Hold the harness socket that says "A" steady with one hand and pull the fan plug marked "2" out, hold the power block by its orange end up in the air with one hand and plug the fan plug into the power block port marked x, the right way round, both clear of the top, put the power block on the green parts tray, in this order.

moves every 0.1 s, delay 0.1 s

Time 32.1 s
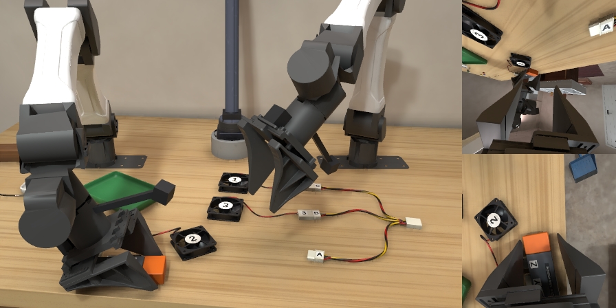C524 R477610387547588497508492401066 L513589405433564463546497411060

R501504501501500499460
R501503501501500499490
R502503501501499500490
R502503501501500500490
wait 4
R505493505501498500500
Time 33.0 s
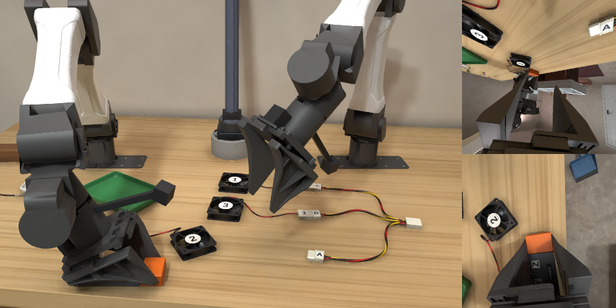C524 R477610387547588497508492401044 L513589405433564463546497411060

R508482511500494500500
R512475523499484500500
R514471533497474500500
R515473540496468500500
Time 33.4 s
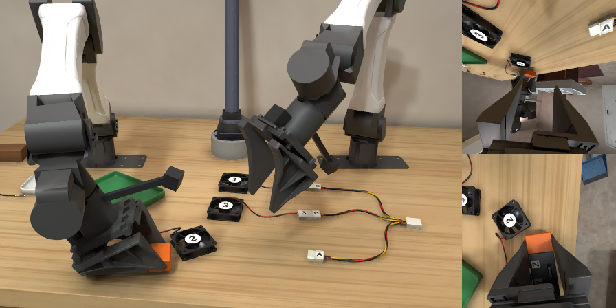C524 R480606394546589505521495402044 L513589405433564463546497411060

R513478544496465500500
R507486546496464500500
R502492548496464501500
R497496549497464501500
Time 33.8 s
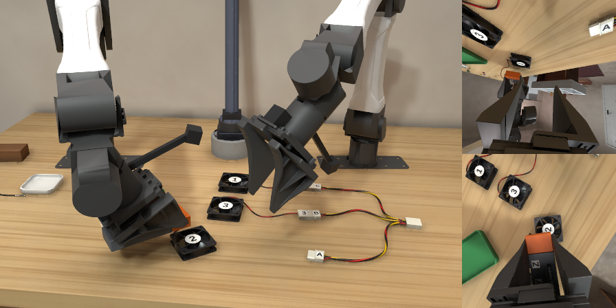C524 R484600411539589522562492422044 L513589405433564463546497411060

R493498550497463501500
R487500548498463501500
R481500545498463501500
R476500543498464501500
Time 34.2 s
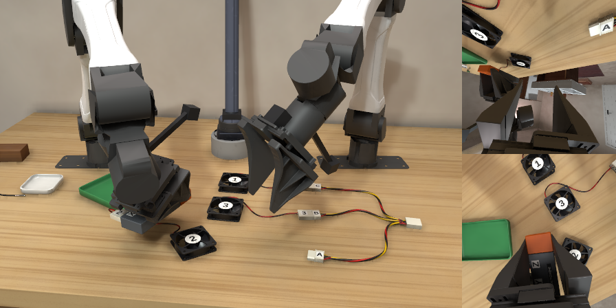C524 R481601429524591534591491460044 L513589405433564463546497411060

R474499541498464501500
R472500538498464501500
R471500534498464501500
R467501530498464501500
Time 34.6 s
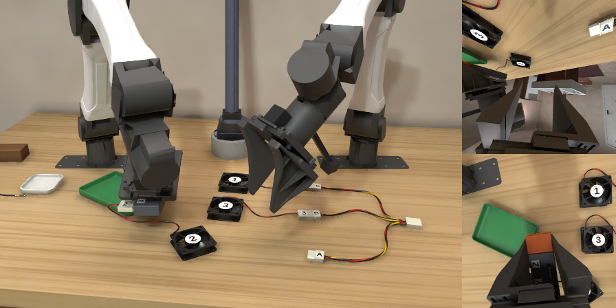C524 R471601444505592539599491507044 L513589405433564463546497411060

R465501526497463501500
R463501522497463501500
R463501517498463501500
R461501512498463501500
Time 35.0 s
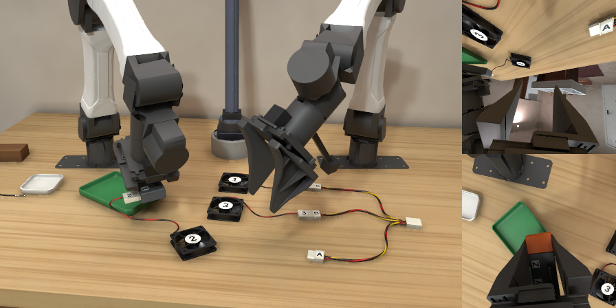C524 R458602453486593534585494552044 L513589405433564463546497411060

R461501508498465501500
R465505506498471501500
R471508505498478502500
R481506504499487501500
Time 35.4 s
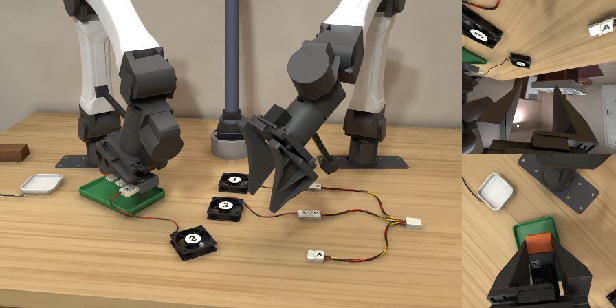C524 R445604456473593523556496583044 L513589405433564463546497411060

R491502502
hold
hold
hold
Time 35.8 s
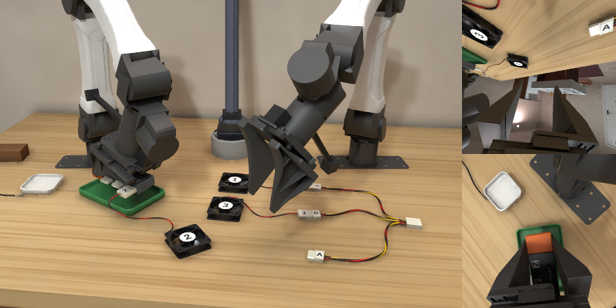C524 R442605457471593521550496586044 L513589405433564463546497411060

R499506504499498502500
R500513507
R500518508500498502500
R499519505
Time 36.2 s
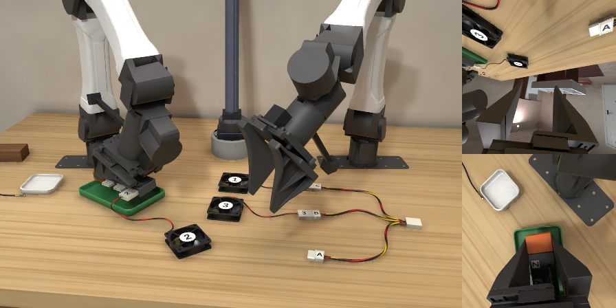C524 R442608458470593520549498587044 L513589405433564463546497411060

R499516503
R498511502
R498507502
hold
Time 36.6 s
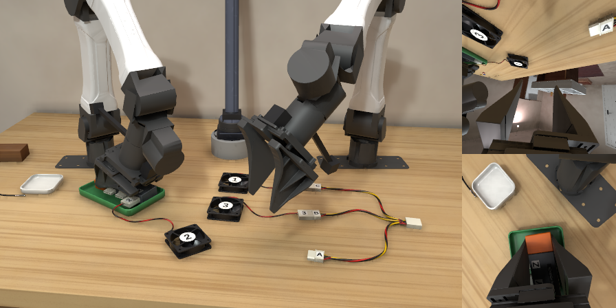C524 R442613459469593519549499587044 L513589405433564463546497411060

hold
R499505502502499500510
R500506502502499500507
hold
hold
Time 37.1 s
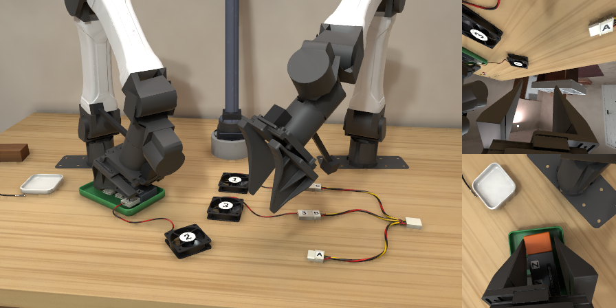C524 R442613459468593519548498588051 L513589405433564463546497411060

R500498501500500499500 L496500501500500499515
R502489500 L487505503501499498500
R503478494498503498500 L475511505502499496500
R503469483495509496500 L462518508504499494500
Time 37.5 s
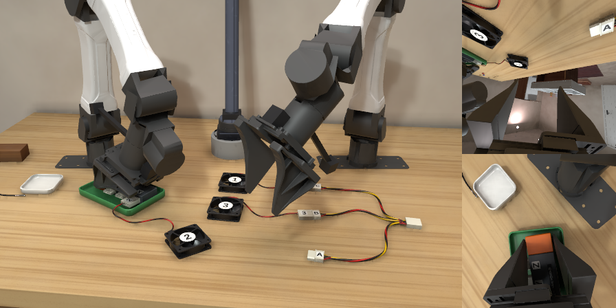C524 R442612459468593519548498588051 L511590405434565463546497411075

R502469473491514493500 L457520511505500493500
R498476466489519491500 L457520513505500492500
R496484468490520492500 L464517512504499493500
R496490476492516494500 L474513509503499495500
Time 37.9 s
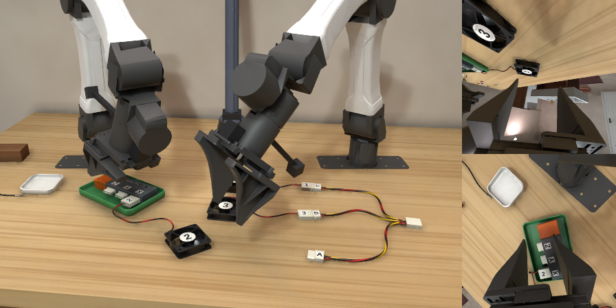C524 R442601450477596514561503579051 L496597409440572466547498412075

R499494487495509496500 L486508506
R499497494
R501498497 L498502501501500499500
hold
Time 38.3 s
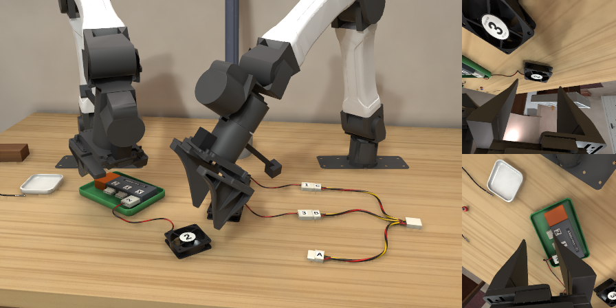C524 R440599444483598510571505570051 L489600411443575468547498412075

hold
hold
L496509500500499500500
L492516499
L490521498501498500500
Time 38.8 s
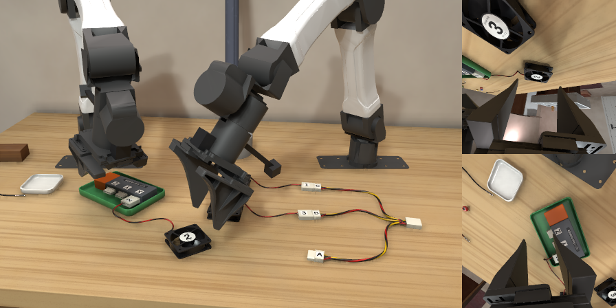C524 R440599443483598510571505570051 L489600411443576468547498412075

L490522497
L491518497
L492512497
L494505497499500501500
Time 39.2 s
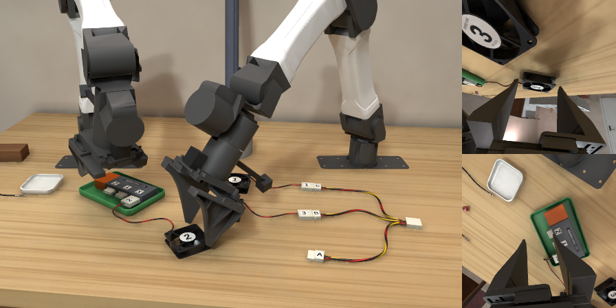C524 R440599443483598510572505570051 L485608410444576468549499413075

hold
hold
hold
L499502501500500500482
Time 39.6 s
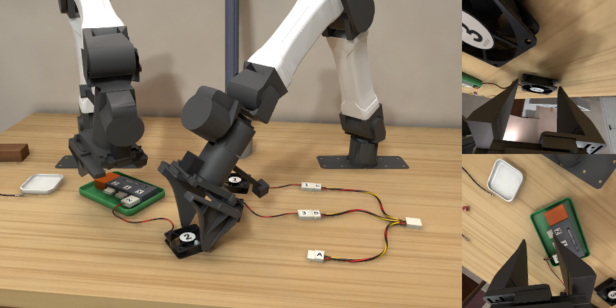C524 R440599443483598510572505570051 L484609409443575467549499413075

hold
hold
L500503500500499499496
hold
hold
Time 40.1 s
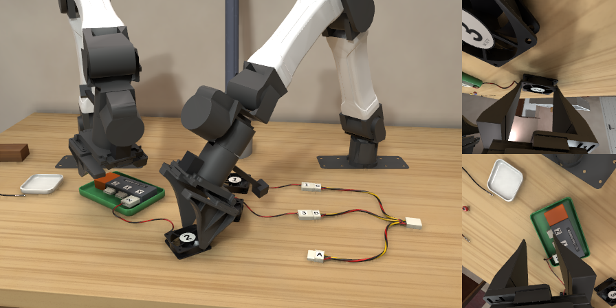C524 R440599443483598510572505570051 L484609409443575467549499413059

L501501501500506500500
L502500501500513499500
L503499502499521499500
L505498500499525499500
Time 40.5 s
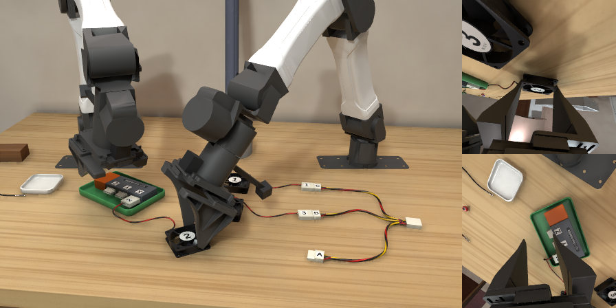C524 R440599443483598510572505570051 L485609410440575473539498408059

L505499499499528499500
L504501498498528500500
L503502498498525500500
L502502498499520500500
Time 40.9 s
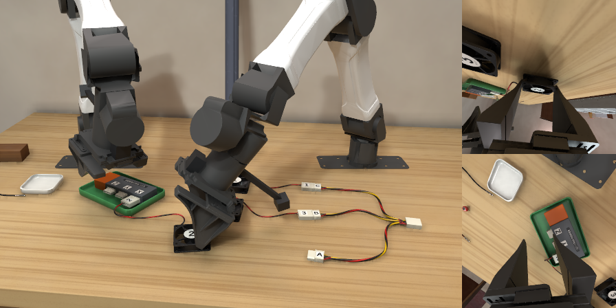C524 R440599443483598510572505570051 L487609410435576496501496400059

L501502498500512500500
hold
L501501500
hold
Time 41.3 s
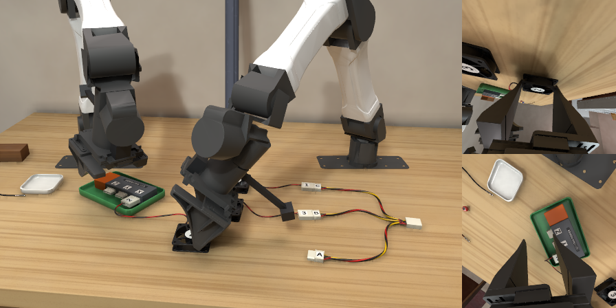C524 R440599443483598510572505570051 L487609409435576503490495401059

hold
L501502499501500500514
hold
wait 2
R500499496498503499500 L502497500500500499500
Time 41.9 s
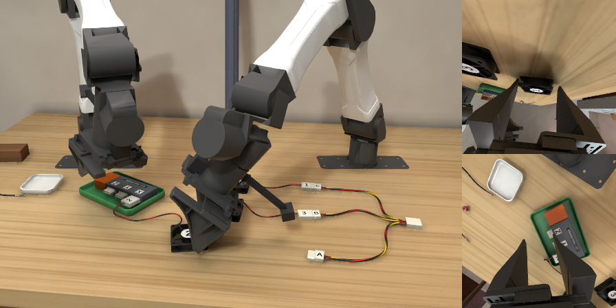C524 R440599443483598510572505570051 L487609409434575503490495401073

R497498492497505498500 L505489500
R494496486494507497500 L511478499500500500500
R490495481492510497500 L514465499
R488494477490512496500 L517456497
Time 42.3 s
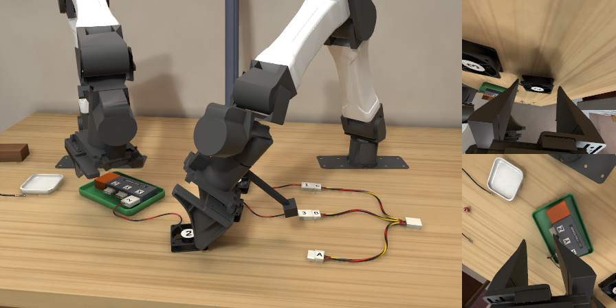C524 R439598441485599508575506566051 L489607410436576504490497401073

R486493474490513496500 L518453495498500501500
R487493476491512497500 L516459496
R490494481492510497500 L513467499
R494496488495507498500 L509478500
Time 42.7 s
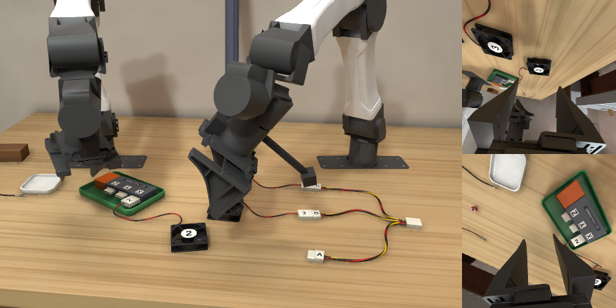C524 R433596432489599498584510553051 L495591408435576503490495401073

R498498494
R500498496 L502493499
R500499498499501499500
hold
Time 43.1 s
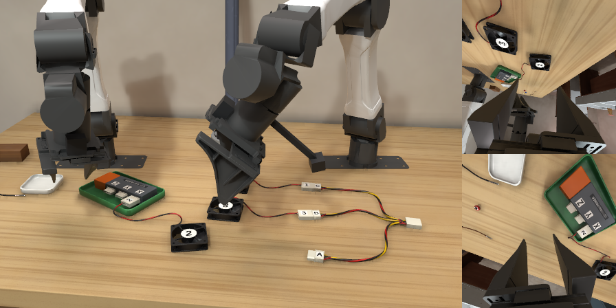C524 R432595429490599495587511548051 L498587409436576503490496401073

hold
hold
hold
hold
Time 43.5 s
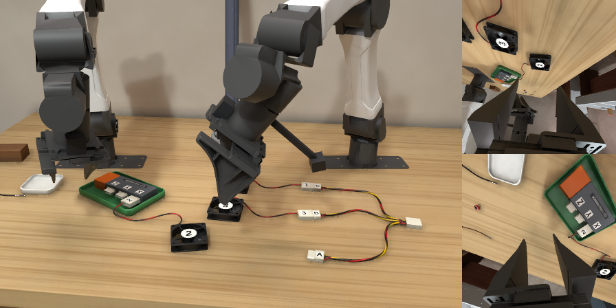C524 R432595429491599494587511548051 L498587409436577503490496401073

hold
hold
hold
hold
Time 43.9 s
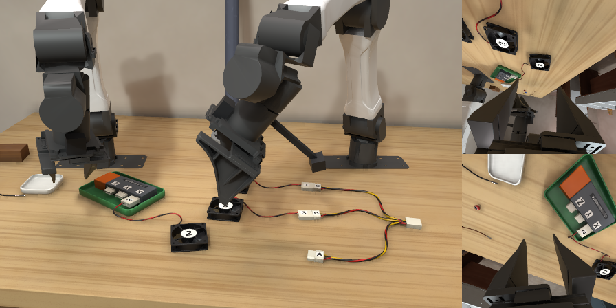C524 R432595429491599495587511548051 L498587409436577503490496401073

done
